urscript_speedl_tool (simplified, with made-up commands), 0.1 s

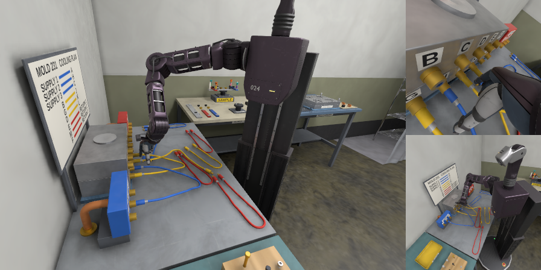R -232 492 727, -8 98 -19, -58 11 81, 58, tips 13 -9 104, 14 86 105, 5 36 66, -8 34 55, -18 33 50. Base. Camera 572, 3 44 90, 100 -7 0

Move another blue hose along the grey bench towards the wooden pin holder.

speedl(in_tool([0.000, 0.000, 0.000, 0.00, 0.00, 0.00]), a=5)
rq_move(67)
set_thumb([0.000, 0.000, 0.000])
set_index([0.000, 0.000, 0.000])
set_middle([0.002, -0.004, -0.013])
set_ring([0.000, 0.000, 0.000])
set_little([0.000, 0.000, 0.000])
set_base([0.000, 0.000, 0.00])
